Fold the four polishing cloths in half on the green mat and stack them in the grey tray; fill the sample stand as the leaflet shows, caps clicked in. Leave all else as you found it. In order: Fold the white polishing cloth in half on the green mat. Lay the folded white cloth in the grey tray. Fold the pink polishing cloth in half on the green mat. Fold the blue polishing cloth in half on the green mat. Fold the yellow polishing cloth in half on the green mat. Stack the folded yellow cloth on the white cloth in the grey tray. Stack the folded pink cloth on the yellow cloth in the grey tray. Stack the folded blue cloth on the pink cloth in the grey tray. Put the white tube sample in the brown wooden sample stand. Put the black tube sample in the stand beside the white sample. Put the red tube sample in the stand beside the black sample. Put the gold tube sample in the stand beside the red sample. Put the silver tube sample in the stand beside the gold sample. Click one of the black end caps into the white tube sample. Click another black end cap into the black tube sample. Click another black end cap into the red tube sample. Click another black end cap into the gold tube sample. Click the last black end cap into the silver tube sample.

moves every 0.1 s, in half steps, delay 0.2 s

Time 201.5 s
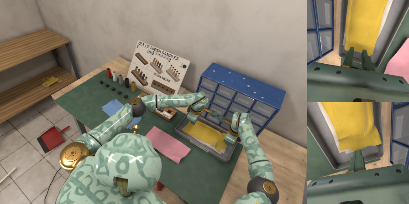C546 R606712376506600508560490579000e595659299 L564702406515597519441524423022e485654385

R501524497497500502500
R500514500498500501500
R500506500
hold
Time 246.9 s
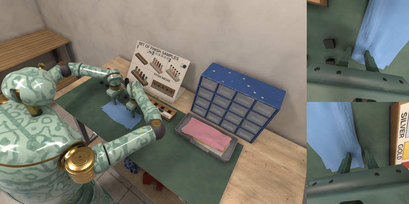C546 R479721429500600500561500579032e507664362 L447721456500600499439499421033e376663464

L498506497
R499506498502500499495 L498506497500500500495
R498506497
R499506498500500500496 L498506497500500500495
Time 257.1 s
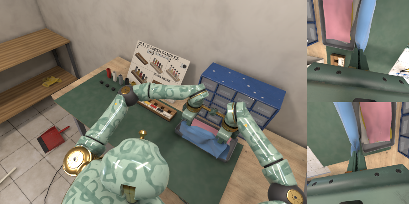C546 R583680360504600505561493579002e599639289 L550681386504600505439507421002e477638387

R514498522503498498500 L513500520
R514500522 L512502523503498498500
R514506522 L515508524
R515518524503500498500 L515520524
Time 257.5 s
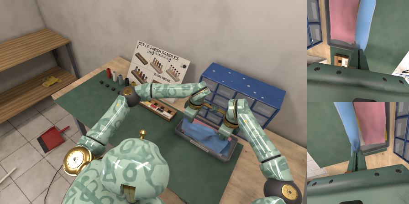C546 R586680365505600507561492579002e597639292 L553681390505600507439509421002e479638386

R515530524 L514530522502500499500
R516536523502500496500 L515534521504500495500
R515536521504500495500 L515536521506500494500
R515536521506500494500 L516534523506500494500
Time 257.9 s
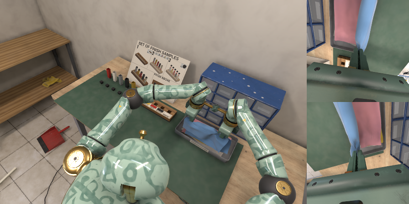C546 R589686371507599508560489579002e596642295 L557688396507599509440511421002e482642385

R518536522509500495500 L518534522509500495500
R520534525510500494500 L519534523509500495500
R520532525510500494500 L519534523507500493500
R517532525509500492500 L517532525509500492500
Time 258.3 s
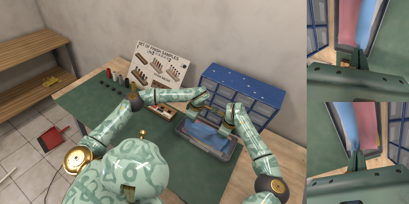C546 R593693375510599513560483578002e596648296 L560694400510599514440517422002e483647386

R517532525507500493500 L517530525509500492500
R518530522507500493500 L519528523510500494500
R518528522509500492500 L518528522509500495500
R517528520510500494500 L517528520507500493500
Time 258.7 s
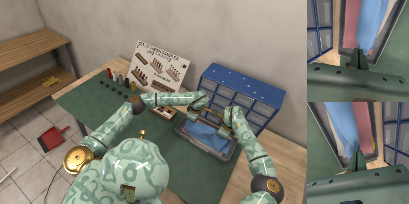C546 R597700380514597519559476577002e596652298 L564701406515597519441524423002e485652386

R515526521509500495500 L514526519507500493500
R514524519507500493500 L514522519507500493500
R513520518507500493500 L513520518509500495500
R511518514507500496500 L512518516507500496500
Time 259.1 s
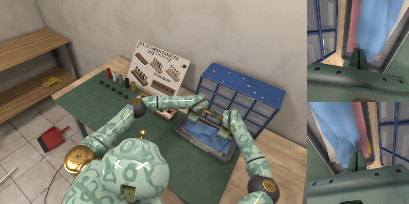C546 R600706385519595524558469576002e595657299 L567707410519595524442531424002e486656385

R510516513507500496500 L510516513507500496500
R509514511 L507514512504500495500
R506514510504500495500 L506512510504500495500
R505512509 L505512509
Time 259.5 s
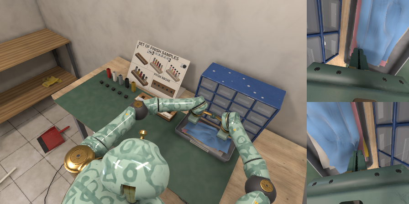C546 R603709388521594528557465574002e595660300 L570710413521593528443536426002e487659384

R504510507503500498500 L506510506503500498500
R506508506 L506508506
R505508504503500498500 L505506504
R502506503 L502506503502500499500
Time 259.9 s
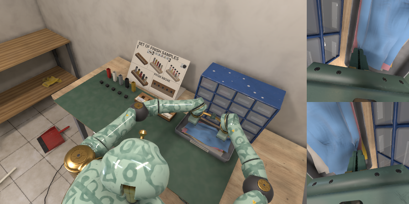C546 R604712390523593530556462573002e594662301 L571713415523592530444538427002e488661384

R502504503 L502504503
R501502502 L501502502502500499500
L500500500
hold
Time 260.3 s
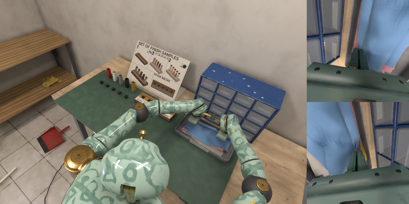C546 R604713391523592531556461573002e593662301 L572714416524592531444539427002e488661383

hold
hold
R500498500500500500508 L499498498500500500509
R499498498
hold
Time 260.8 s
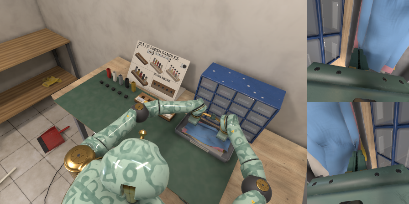C546 R605713391523592531556461573011e593663301 L572714416524592531444539427010e488662384

L499498498
R499498498500500500506 L499498498500500500505
R499496498
R499496498500500500505 L499496498500500500506
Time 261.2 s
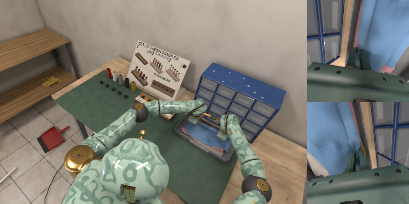C546 R604713390523592531556461573016e594662301 L572714416524592531444539427016e488661384

L498496497
R498496497 L498494497
R497486495 L495486496
R495474491 L493476493
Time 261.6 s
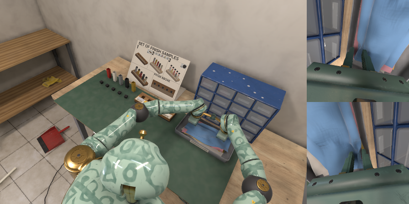C546 R604713390523592531556461573021e594662301 L571714415524592531444539427022e488661384

R491464489 L490464487
R486460485498500501497 L488460484498500501497
R482468478491500505500 L483466480491500505500
R479480473486500511500 L480478475486500511500
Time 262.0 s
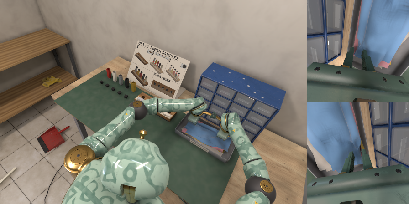C546 R603706388523592531556462573021e595658299 L570707413523592531444539427022e486657385

R476488472483500515500 L476488472481500514500
R475492471481500514494 L475494471479500515495
R477496470481500514500 L472498470479500515500
R476500472481500514500 L471500468481500514500
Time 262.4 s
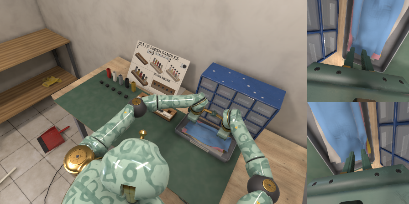C546 R598704382515597520559475577014e595655299 L565704408515597519441524423014e486654385

R479502473481500514500 L471500468483500515500
R481502477482500513497 L472502470485500514497
R487502482487502510500 L478504476487500510500
R490502487493500507500 L485504483491500505500
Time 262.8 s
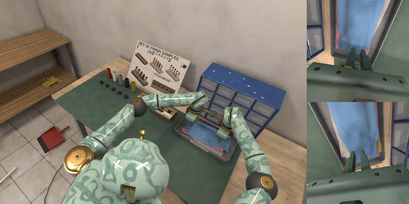C546 R594704377505600507561492579011e593653301 L560705402505600507439509421011e486652385

L492502491495500503500
hold
L499498498
hold
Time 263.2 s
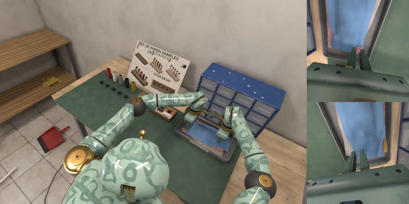C546 R593704376502600503561496579011e593653302 L558705400502600502439503421011e486653385

R498500501500500500503 L499500498500500500503
R498502504 L498504497
R497506507500500500493 L497508495500500500493
R495512510498502501500 L494514494498500501500
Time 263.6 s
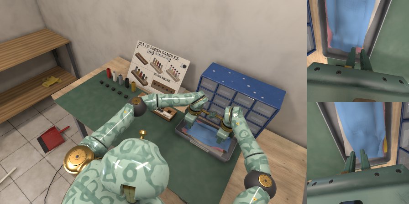C546 R593705376502600503561496579014e592653302 L558706399502600502439503421014e485653385

R494516513498502501486 L494520494497500502495
R494520513498500501500 L494526494498500504500
R496524512 L496528493
R495526508 L497528495498500501500
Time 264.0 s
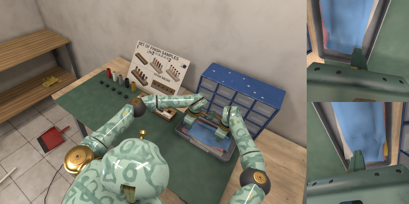C546 R592708379501600502561498579000e589655305 L556710398501600501439501421000e485655386

R498522504 L499524498
R499516503 L499518498
R498512501 L499512498
hold
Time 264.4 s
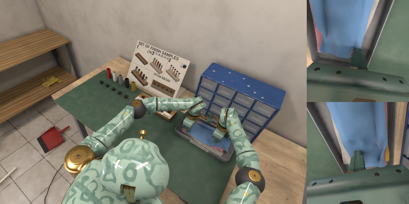C546 R591713380501600502561498579000e588658307 L556715398500600500439500421000e485658386

hold
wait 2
R500500500 L499500498
hold
R499502498 L499502498
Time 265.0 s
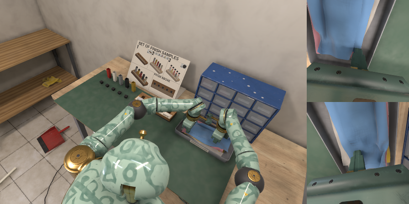C546 R591714380501600502561498579000e588659307 L556716398500600500439500421000e485659386

R499502498
L499502498
R500500500 L500502500
R499502498
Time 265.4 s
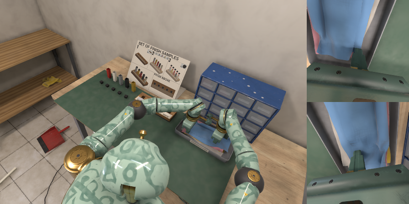C546 R591714380501600502561498579000e588659307 L556716398500600500439500421000e485659386

R499502498 L499502498
R499502498
L499502498
R500502500
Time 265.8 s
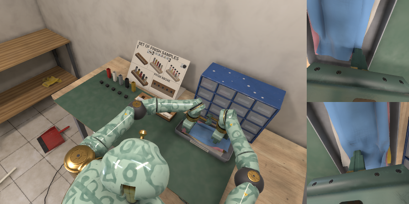C546 R591715380501600502561498579000e588659307 L556717398500600500439500421000e485659386

L500502500
R502502496
R506502494 L499502498
R507502493 L499502498
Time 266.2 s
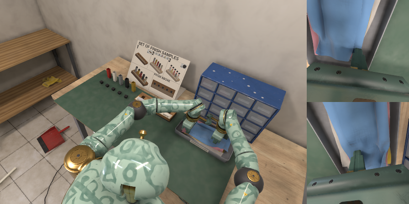C546 R592715380501600502561498579000e588659307 L556718398500600500439500421000e485660386

R507502493
R507502493 L497502499
R507502493 L499502498
R507502493
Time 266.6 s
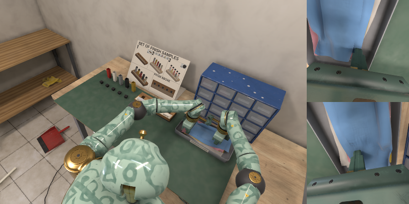C546 R593716379501600502561498579000e589660306 L556718398500600500439500421000e485660386

R507500493 L500502500
R507500493
R509502495
R509502495
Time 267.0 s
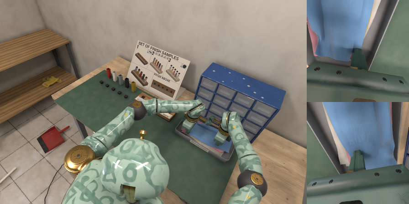C546 R595716378501600502561498579000e590660304 L556719398500600500439500421000e485660386

R509500495
R507500493
R507500493
R507500493
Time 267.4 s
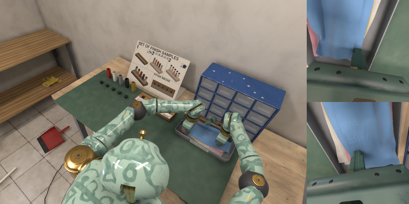C546 R597717377501600502561498579000e591660303 L556719398500600500439500421000e485660386

R507500493
hold
R502500499
hold
